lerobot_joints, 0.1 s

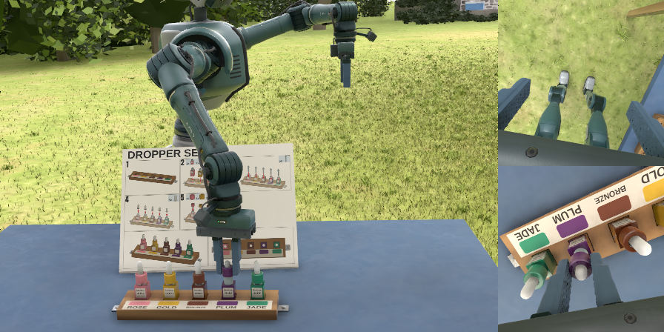R joints 37 98 -90 59 129 -50 -132, 166 -746 85, 0 -2 -100, -98 19 0, 23. L joints 108 23 -95 91 -73 92 -112, 461 62 350, 0 0 -100, 0 -100 0, 110. Torso joints 477. Base. Camera 321 -1948 612, -8 96 -25, 100 7 -4
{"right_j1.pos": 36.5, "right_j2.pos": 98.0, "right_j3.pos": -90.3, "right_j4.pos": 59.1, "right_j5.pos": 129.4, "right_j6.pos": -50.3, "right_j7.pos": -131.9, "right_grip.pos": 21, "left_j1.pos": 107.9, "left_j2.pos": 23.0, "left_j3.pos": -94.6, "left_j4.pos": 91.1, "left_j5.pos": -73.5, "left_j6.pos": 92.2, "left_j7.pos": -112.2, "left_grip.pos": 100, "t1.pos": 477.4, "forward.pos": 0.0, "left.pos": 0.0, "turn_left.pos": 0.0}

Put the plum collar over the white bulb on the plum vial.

{"right_j1.pos": 36.4, "right_j2.pos": 97.3, "right_j3.pos": -90.8, "right_j4.pos": 58.6, "right_j5.pos": 130.0, "right_j6.pos": -49.8, "right_j7.pos": -132.1, "right_grip.pos": 12, "left_j1.pos": 107.9, "left_j2.pos": 23.0, "left_j3.pos": -94.6, "left_j4.pos": 91.1, "left_j5.pos": -73.5, "left_j6.pos": 92.2, "left_j7.pos": -112.2, "left_grip.pos": 100, "t1.pos": 477.4, "forward.pos": 0.0, "left.pos": 0.0, "turn_left.pos": 0.0}
